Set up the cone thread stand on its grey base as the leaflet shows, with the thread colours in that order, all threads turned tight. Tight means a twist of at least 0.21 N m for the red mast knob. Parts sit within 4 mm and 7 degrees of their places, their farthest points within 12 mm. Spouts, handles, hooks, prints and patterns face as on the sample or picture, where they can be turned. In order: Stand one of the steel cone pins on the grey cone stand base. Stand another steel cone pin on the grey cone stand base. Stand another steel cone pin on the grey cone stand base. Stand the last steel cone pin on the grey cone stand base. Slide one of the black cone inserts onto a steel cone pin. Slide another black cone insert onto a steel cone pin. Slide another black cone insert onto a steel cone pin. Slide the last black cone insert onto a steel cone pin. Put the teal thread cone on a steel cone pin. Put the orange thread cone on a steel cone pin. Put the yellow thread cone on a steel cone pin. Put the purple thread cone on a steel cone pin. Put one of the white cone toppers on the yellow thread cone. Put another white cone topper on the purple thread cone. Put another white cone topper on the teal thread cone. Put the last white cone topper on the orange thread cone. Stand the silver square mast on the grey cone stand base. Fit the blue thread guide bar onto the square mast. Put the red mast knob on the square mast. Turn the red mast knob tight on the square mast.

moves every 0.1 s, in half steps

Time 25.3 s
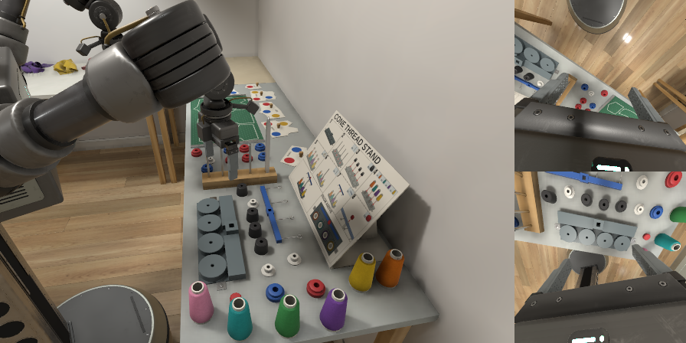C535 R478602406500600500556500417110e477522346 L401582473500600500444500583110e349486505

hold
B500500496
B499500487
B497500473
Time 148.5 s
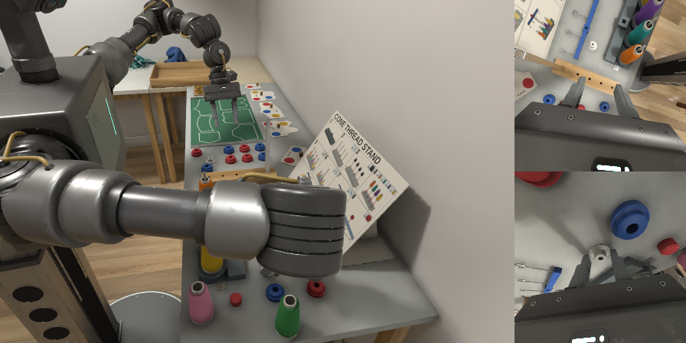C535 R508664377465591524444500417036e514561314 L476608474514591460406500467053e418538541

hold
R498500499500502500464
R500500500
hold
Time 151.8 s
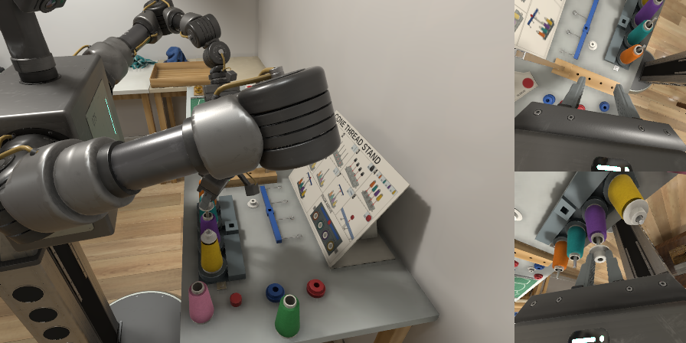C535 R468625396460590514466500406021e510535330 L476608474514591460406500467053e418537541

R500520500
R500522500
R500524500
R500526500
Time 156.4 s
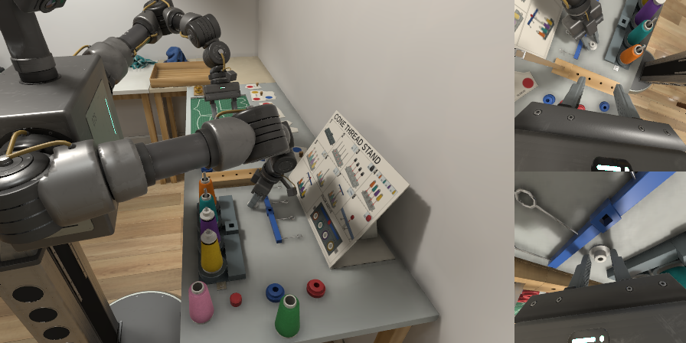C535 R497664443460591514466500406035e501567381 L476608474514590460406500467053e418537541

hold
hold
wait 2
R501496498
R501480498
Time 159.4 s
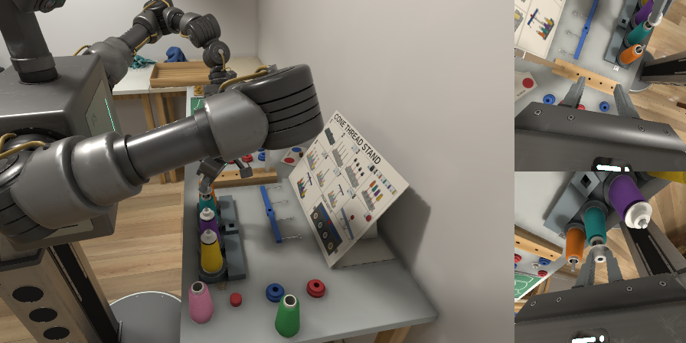C535 R464628416460591514466500406021e510540350 L476608474514590460406500467053e418537541

R500526500
R500526500
R500526500e502510508
R500518500e500504507
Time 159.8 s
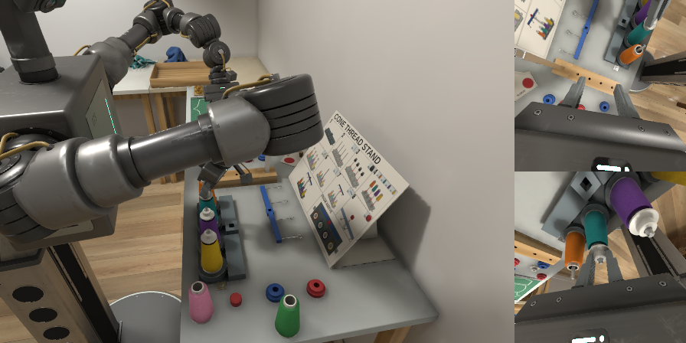C535 R464632416460590514466500406021e510543351 L476608474514590460406500467053e418537541

Re499502504
hold
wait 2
R500506500
R500504500499500497515
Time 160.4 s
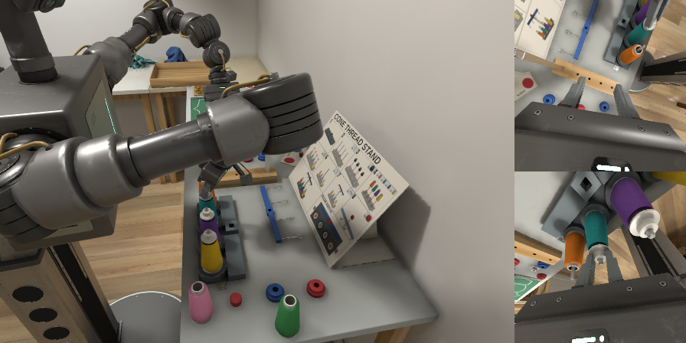C535 R464632416460590514467500406021e510543351 L476608474514590460406500467053e418537541

hold
hold
R500504500500500500500
hold
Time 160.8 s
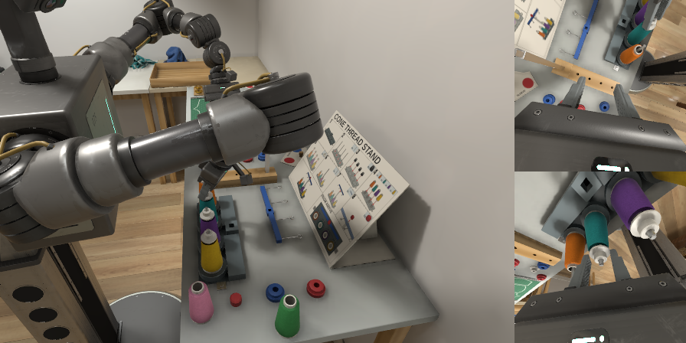C535 R464633416460591514467500406036e510543352 L476608474514590460406500467053e418537541

hold
R500496500
R500480500
R502462497498502499500
R520452485499512494500
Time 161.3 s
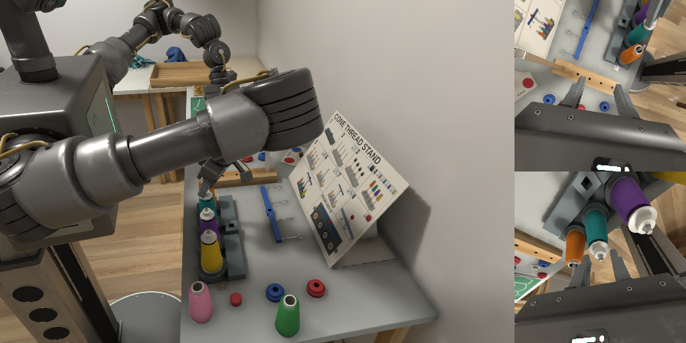C535 R465629416460591514466500406036e510540351 L476608474514590460406500467053e418537541

R539452471497522491500
R559462455493530488500
R570474446492534487500 L500498500500500500484
R576486440492534487500 L493496510500504500500
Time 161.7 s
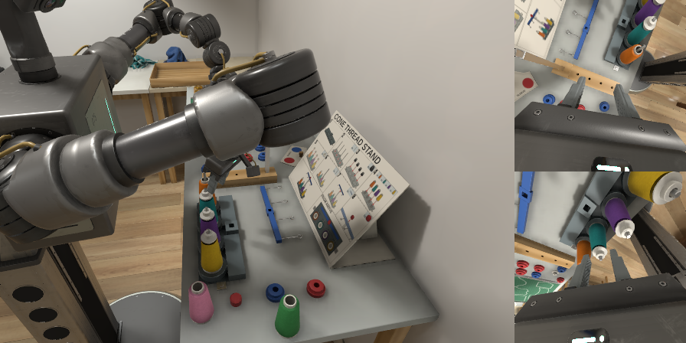C535 R475621408470594517449500414036e509532339 L476608474514590460406500467053e418537541

R579492440492534487500 L485496522500508500500
R579494440491536489500e491480438 L474518538500512500500
R577496439491536489500e489482449 L466546554500514500500
R579498437488536489500 L459572564500518500500
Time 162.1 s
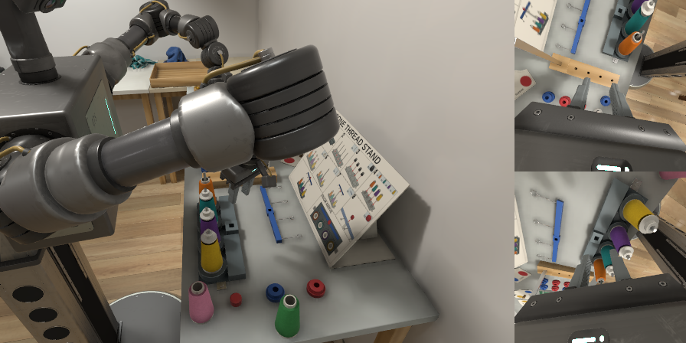C535 R491620396483597518429500429036e508528326 L472612481511590459403500474037e412541544

R577502439488534489500 L459582564500520500500
R579502437487534491500 L458588563500522500500
R577504436487534491500 L459588561500522500500
R577506436487534491500 L460590560502522501500
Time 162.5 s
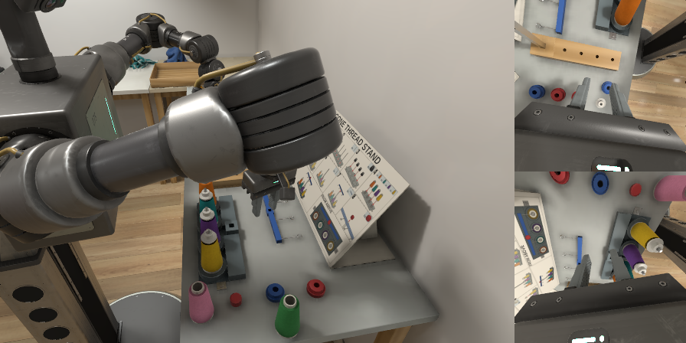C535 R507620383492599512414500448036e506528317 L463629494505590457401500488037e404551548

R577508436486534493500 L461590558502520501500e482532509
R574508437484534494500 L465588556500520500500e489528505
R568510442486532495500 L468584551501520498500
R552512455489526495500 L475568536501516498500
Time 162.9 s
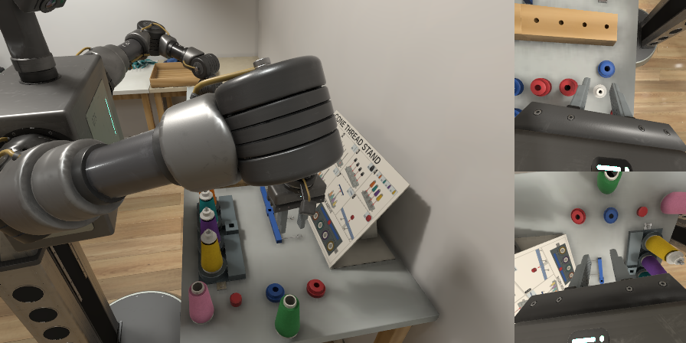C535 R522622371498600504405499470036e506528314 L456647505499590457400500503037e402558550

R537514467491518496500 L480552525502510501500
R518508483495510497500 L492526512500506500500
R506504494 L498510506
R498502499500500500500 L500500500
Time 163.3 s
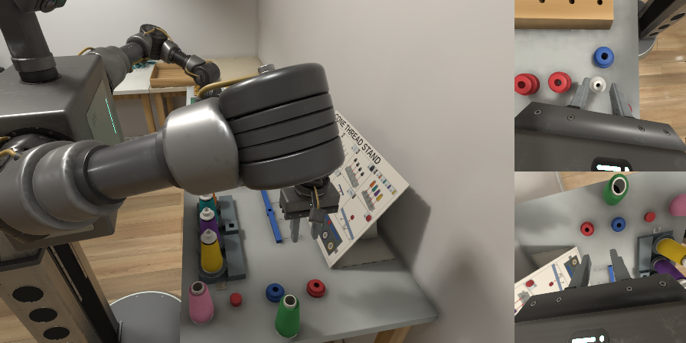C535 R527624367500600500402500479036e507530314 L453654508497590457400500508037e402560550

hold
hold
hold
L500522500
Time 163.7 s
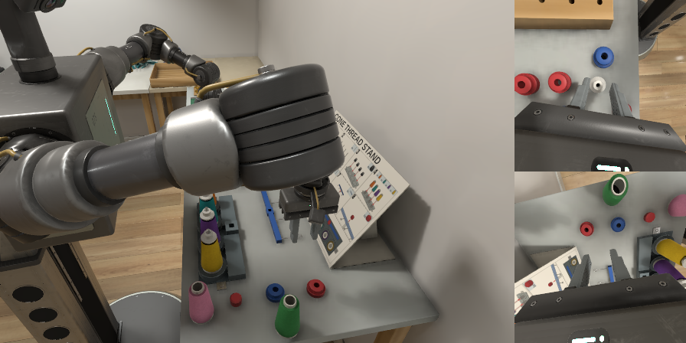C535 R527624367500600500402500478036e507530314 L453654508497590457400500508037e402560550

L500542500e510526499
L500550500e512532496
L502542501
L502526501503498499500
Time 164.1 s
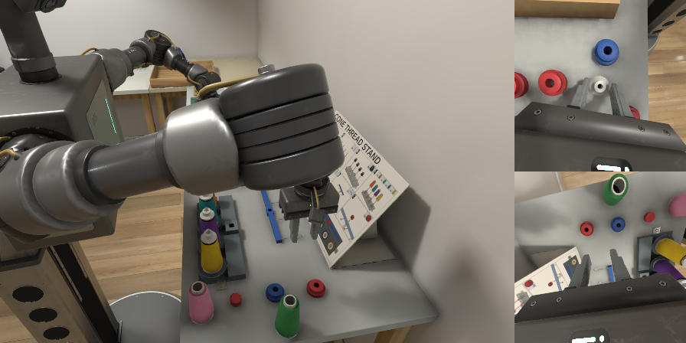C535 R527624367500600500402500478036e507530314 L454663508496590457400500508037e405565549

L500510500
hold
L500498500500500500464
L500500500
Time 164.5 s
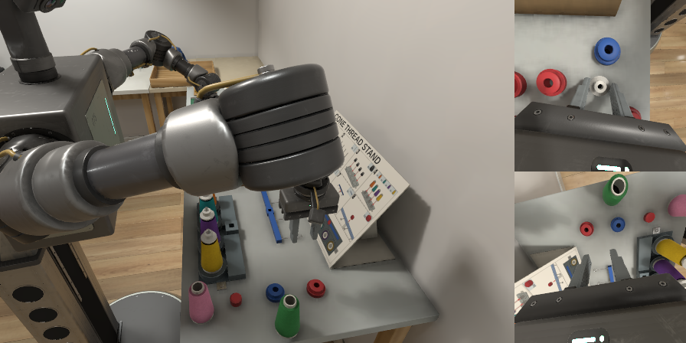C535 R527624367500600500402500478036e507530314 L454664508497591458400500507037e405566549

hold
hold
hold
R500498500
L500496500
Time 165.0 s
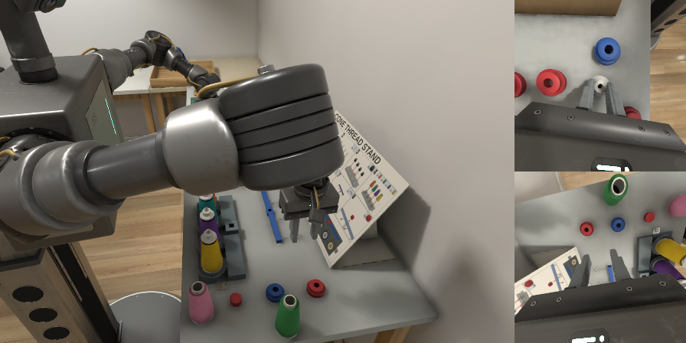C535 R527624367500600500402500478036e507530314 L454664508497591458400500507021e405566549

L500480500
L499460497500502500500
L500434486500506500500
L501420469500512500500
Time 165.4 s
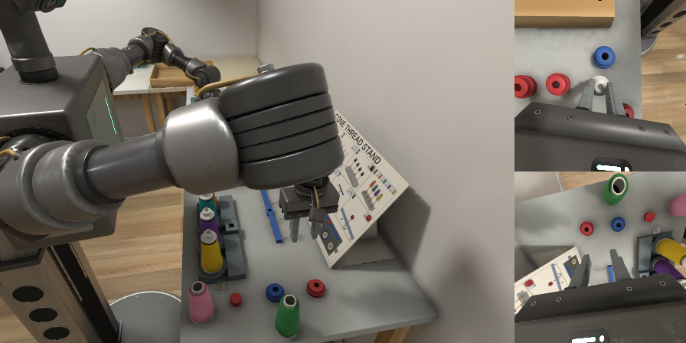C535 R527624367500600500402500478036e507530314 L454654507496591458400500510021e403563550

L505416450500518500500
L508422431499520502500
L507430418499518502500e543462486
L508438414499518502500e550460483
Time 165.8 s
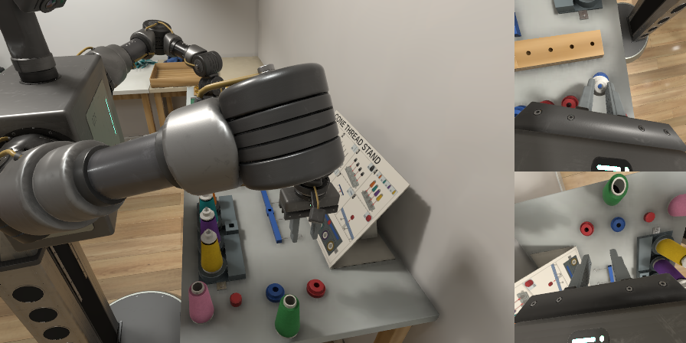C535 R527624367500600500402500478036e507530314 L455639493490591459403500522021e408556548

Re498494503 L508444409500518500500e559462477
L508448406500518500500e564464473
L508452402498518499500
L510456403497518501500
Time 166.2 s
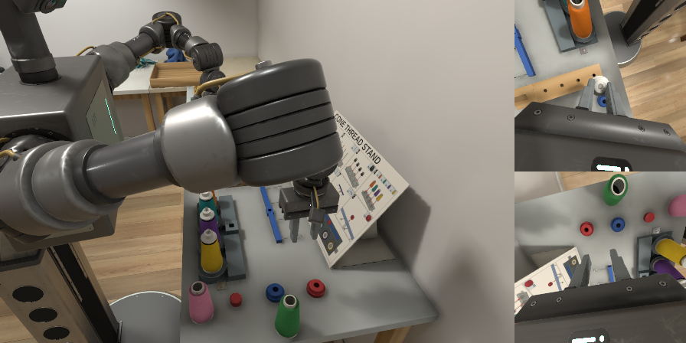C535 R527624367500600500402500478036e506529314 L457628473486591461406500535021e421548543

L511460401499518502500
L510464399500518500500
L509470397500518500500e583470440
L509474397498518499500e580472431
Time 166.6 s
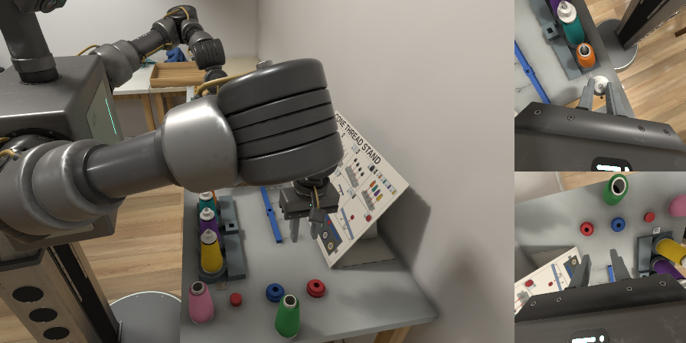C535 R527624367500600500402500478036e506529314 L459622453480591463412500547021e438542532

L509484400497516501500e578480427
L508494409497516501500
L507510432500512500500
L505520457500508500500
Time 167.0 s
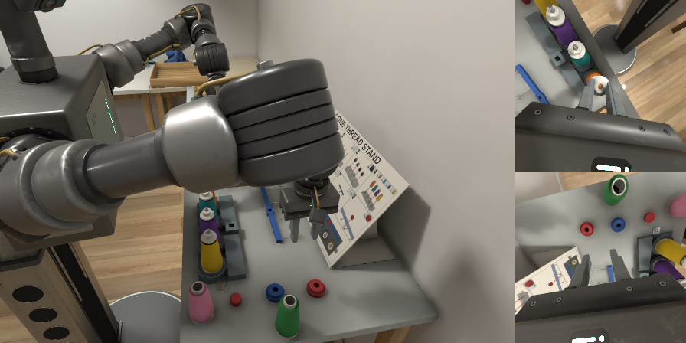C535 R527624367500600500402500478036e506529314 L461622436476591465417499555021e453540518

L501516481498504499500
hold
L499500502
hold
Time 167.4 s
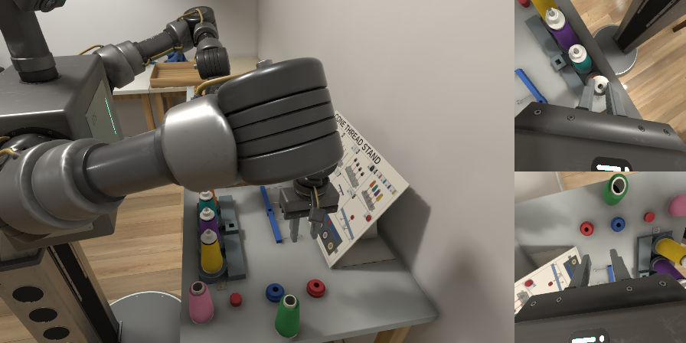C535 R527624367500600500402500478036e506529314 L461623435477591465417501556021e455541516

hold
L502504501
L502510501
L502516501
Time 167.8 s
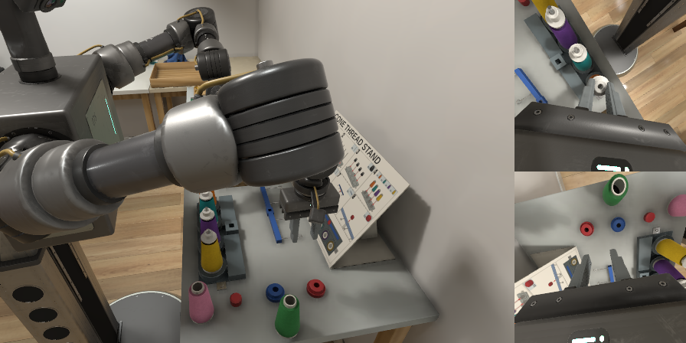C535 R527624367500600500402500478036e506529314 L461624435476591465417500556021e456542516

L500518500
L500522500
L500522500
L499526502
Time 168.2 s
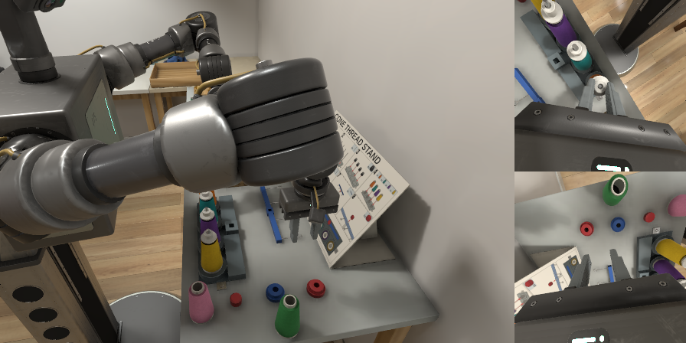C535 R527624367500600500402500478036e506529314 L461628435476591465417500556021e457545515

L499528502
L499528502
L500524500
R500500500 L500516500
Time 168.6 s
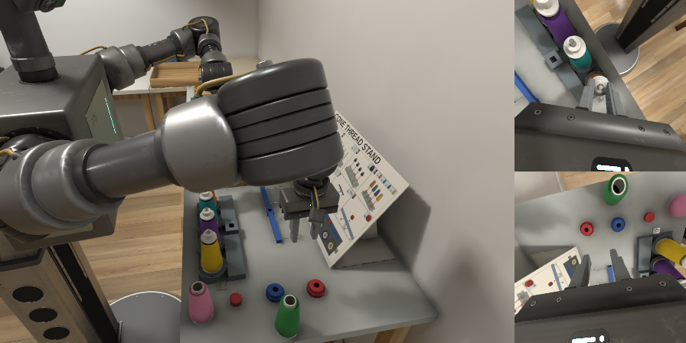C535 R527624367500600500402500478036e506529314 L461632435476590465417500556021e458549515

hold
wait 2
L500506500
L500504500502500501515
hold
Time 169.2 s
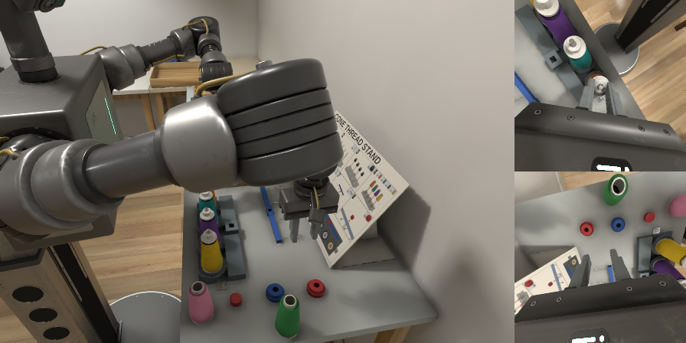C535 R527624367500600500402500478036e506529314 L461632435476590465417500557021e458549515

hold
hold
L500498500
L500482500
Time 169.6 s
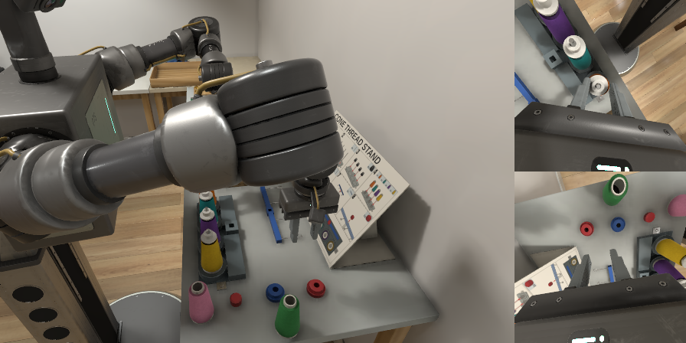C535 R527624367500600500402500478036e506529314 L461632435476591465417500556036e458549515

L502462501501498498500
L512438508505488496500e479444505
L523424520510478492500
L540422534514472493500
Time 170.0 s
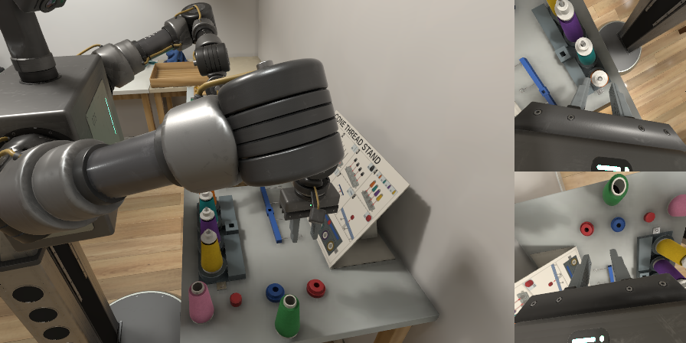C535 R527624367500600500402500478036e506529314 L464619438483593467412500548036e454539516

L554430546514470493500
L567442555516468494500
L572450561516468494500
L573458564518468495500
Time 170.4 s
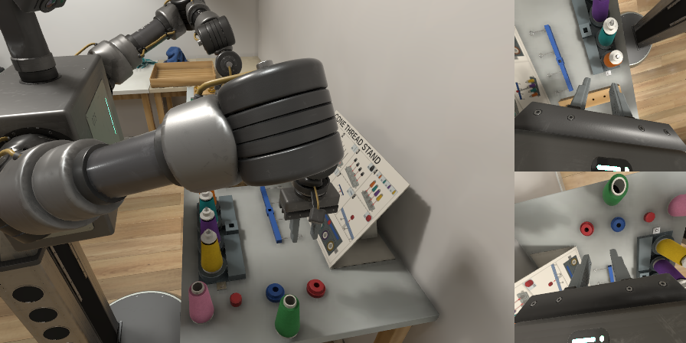C535 R527624367500600500402500478036e506529314 L478608449493597475404500527036e448529517

L572464565518470495500e489462488
L573470566517470497500e496466481
L575472567518470498500
L577476569518468498500
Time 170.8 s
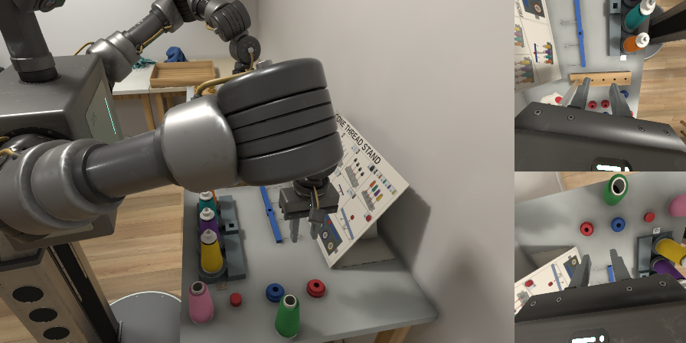C535 R527624367500600500402500478036e506529314 L493601463499599486400499506036e447522514

L578478567518468498500e512466457
L573484566517470500500e516466451
L568488563517472500500
L554498549514478500500
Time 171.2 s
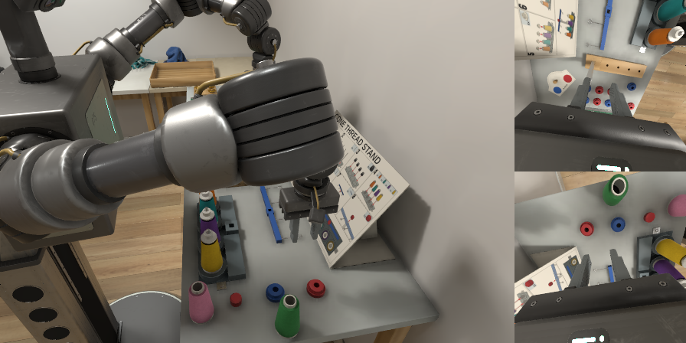C535 R527624367500600500402500478036e506529314 L507598476500600497401500485036e450517506

L539504536510484499500
L521506519
L507504507503498499500
hold
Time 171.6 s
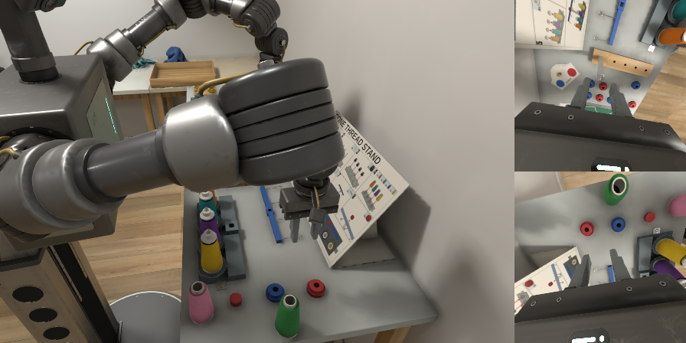C535 R527624367500600500402500478036e506529314 L510599480500600500402500480036e453517502

hold
hold
L500518500
L499538502
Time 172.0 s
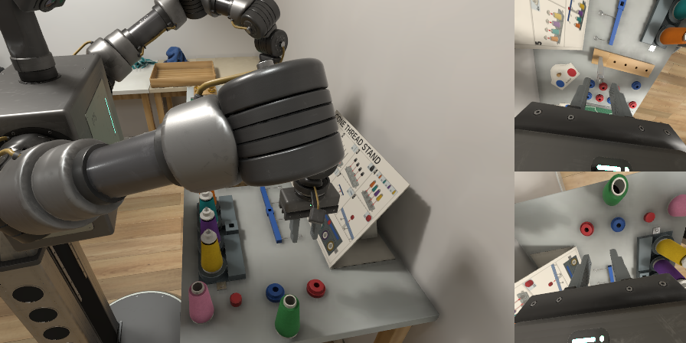C535 R527624367500600500402500478036e506529314 L510601480500600500402500480036e453518502

L499562502
L500576500
L500582500500502500500
L500578500
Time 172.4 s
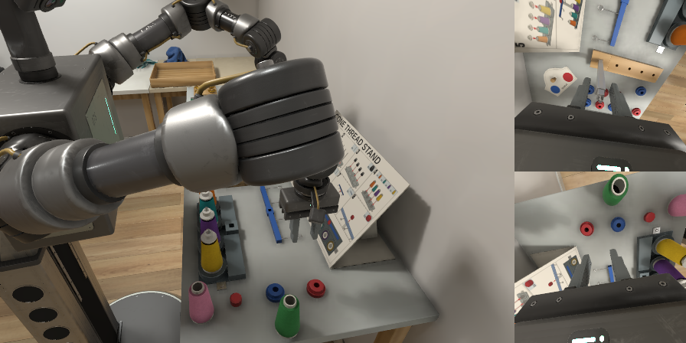C535 R527624367500600500402500478036e506529314 L510616480500600500402500481036e457526505

L499562502
L498544499
L498522499
hold
